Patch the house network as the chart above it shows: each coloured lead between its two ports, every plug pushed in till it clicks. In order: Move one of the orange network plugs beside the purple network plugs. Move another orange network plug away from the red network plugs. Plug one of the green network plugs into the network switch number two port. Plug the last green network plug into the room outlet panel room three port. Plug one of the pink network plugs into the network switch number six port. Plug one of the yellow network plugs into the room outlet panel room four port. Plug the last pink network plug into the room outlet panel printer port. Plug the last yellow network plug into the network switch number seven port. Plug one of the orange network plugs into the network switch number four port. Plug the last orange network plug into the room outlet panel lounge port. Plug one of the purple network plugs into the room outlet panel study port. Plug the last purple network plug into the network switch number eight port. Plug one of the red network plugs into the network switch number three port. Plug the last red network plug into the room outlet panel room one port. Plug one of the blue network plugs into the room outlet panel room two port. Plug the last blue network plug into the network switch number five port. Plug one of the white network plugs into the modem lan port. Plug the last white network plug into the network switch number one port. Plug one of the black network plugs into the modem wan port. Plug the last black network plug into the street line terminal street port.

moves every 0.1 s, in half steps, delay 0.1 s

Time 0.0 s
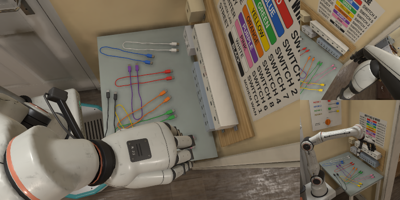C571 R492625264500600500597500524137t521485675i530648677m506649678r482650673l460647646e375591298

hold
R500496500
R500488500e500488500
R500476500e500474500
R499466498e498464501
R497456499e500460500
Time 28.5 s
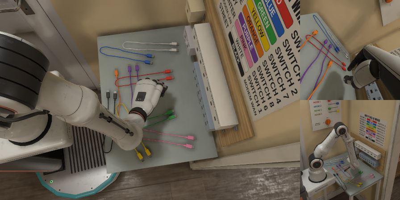C571 R502708329543586527519462591008t521545677i522587678m509562605r486557594l470555584e441566284

R524502480521572525500
R523504476520572524500
R522506474521570523500
R522506474524570523500
R522504474528572521500
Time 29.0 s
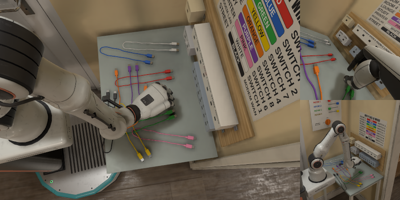C571 R507709324537591520573458555008t521545677i522587678m509562605r486557594l470555584e440564289

R518502474528572519500
R516502475530570518500
R515500478533570514500
R513498482533568511500
R509498484536566508500
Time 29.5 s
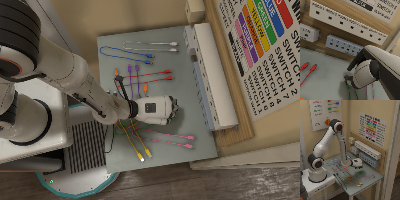C571 R512710318535590526593467485008t521546677i522587678m509562605r486557594l470555584e439564298

R505498484537568505500
R498502483538568502500
R490504482539568501500
R482512483538568500500
R475522484533564498500
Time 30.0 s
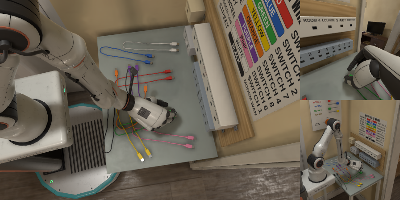C571 R513709313551579533565489425008t521546677i522587678m509562605r486557594l470555584e437564308

R474536485523546497500
R476546486514528497500
R484540491506514499500
R491526496
R495512498
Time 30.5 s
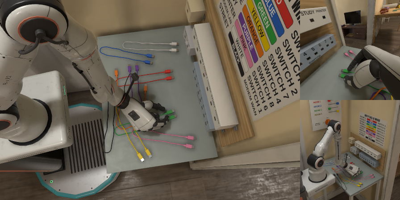C571 R509718310563573528538502408008t521546677i522587678m509562605r486557594l470555584e443571318

hold
R499500498501500502500
hold
hold
R494498510500506500500
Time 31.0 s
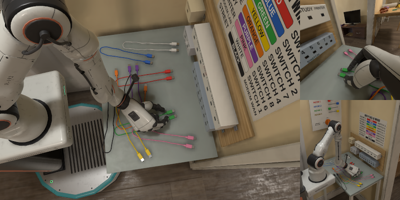C571 R508720310562573528538503408008t521546677i522587678m509562605r486557594l470555584e444573318

R491500521500512500500
R492508518
R497516506
R499520498
R499518498500500500500
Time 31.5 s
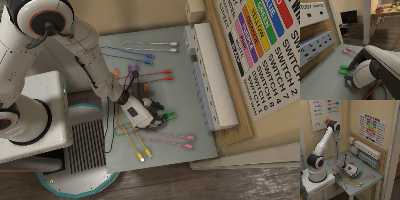C571 R507722313564573525533503406008t521546677i522587678m509562605r486557594l470555584e443575323

R499510498
hold
hold
R500500496
R501498493
R501498490i499501500
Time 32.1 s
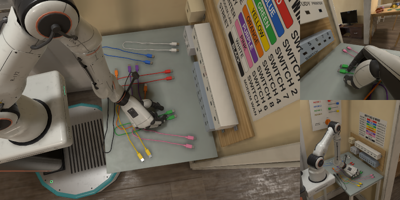C571 R507724313564573524533503406008t522545677i522587678m509562605r486557594l470555584e445577324

R503498489
R507498496
R511498503
R512498505
R511498503
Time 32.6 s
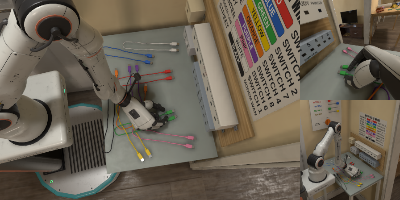C571 R509724312563573525533503406008t521546677i522587678m509562605r486557594l470555584e446577323

R511498503
R514498504
R514498504
R511500503
R505502502
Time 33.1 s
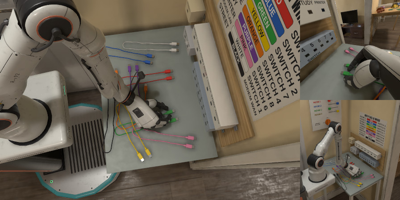C571 R513723313563573524533503406008t521546677i522587678m509562605r486557594l470555584e446577322

hold
R500502500
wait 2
Rt500505500i501495500
hold
Rt500505500
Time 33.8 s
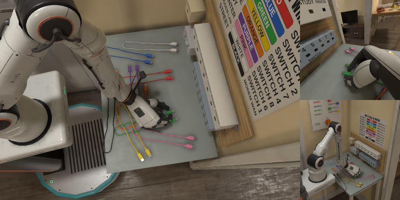C571 R514724313564573524533503406007t522546677i522587678m509562605r486557594l470555584e446577322

Rt499505500i500495500
Rt499503499i500497499
Rt500506498i501493498m500500497r500500497l501500497
R499502498t500509497i501492497m500499495r500500496l501501496
Rr500500496
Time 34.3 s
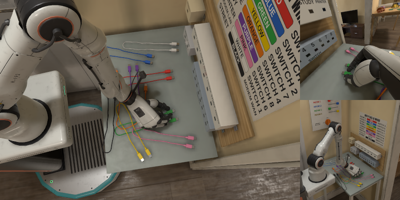C571 R514724314564573525533503406001t522550677i523582678m509562604r486557592l470556583e446577322

Rt500510497i501491497m500500495r500500496l501501496
R499502498m500500495r500500496
Rr500501496l501501497
Rm500500496r500501496l500501497
Rm500500496r500501496l500501497
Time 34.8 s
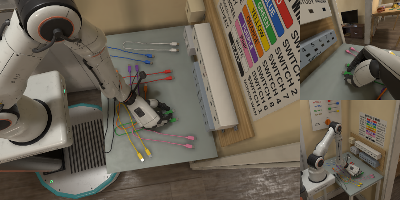C571 R514724314564573525533503406000t522550677i523581678m509562597r486557586l470557578e447577322

hold
Rm500500496r500501496l500501497
hold
R497500499t500512497i502489497m500501497r499502498l500501498
R497494499t500513496i502488496m500502498r499502499
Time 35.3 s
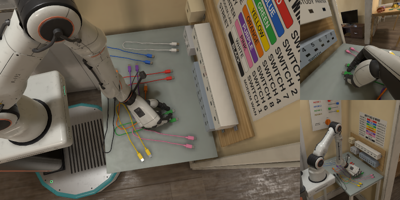C571 R514724314564573525533503406000t522550677i523581678m510562591r486559581l469559573e447577322

R497478499r499502499
R497460499t500509497i501492497r500502499
R499446512500504500500t501506499i501495499
R505438534500508500500m499500501r500500501l501500501
R514434559500512500500t501507498i501493498
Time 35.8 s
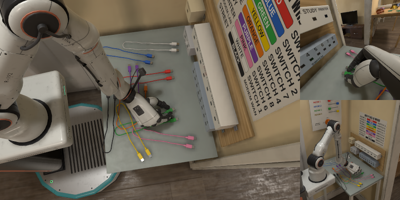C571 R513717314564573524532503405002t521550677i523582678m510564589r486561580l469559572e441571321

R519438576498516501500t501508497i501491497
R521438589498518501500t501509497i501490497r500500499
R521442589500516500500t501511497i501489497m500500499l500500499
R528456573501512502500t502512496i502488496
R547474552501508502500t502513497r499501499
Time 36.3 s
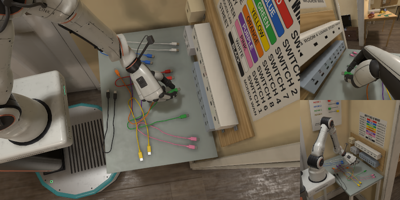C571 R518700334566574514518502402001t521550676i523582678m509564590r486561580l469559573e428564327

R550492530
R536502512
R520500503t503513496
hold
Rt503509497i501492497
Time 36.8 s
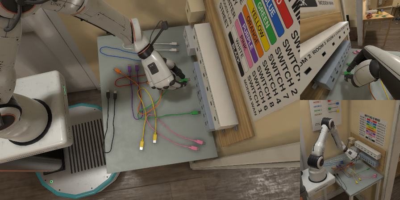C571 R528697342566574511514502401001t521551677i523581678m509564589r485561580l469559572e431568330

Rt502506498i500495498
Rm500500501r500500501l501500501
Ri500495499m500499502r500499502l501499502
hold
hold
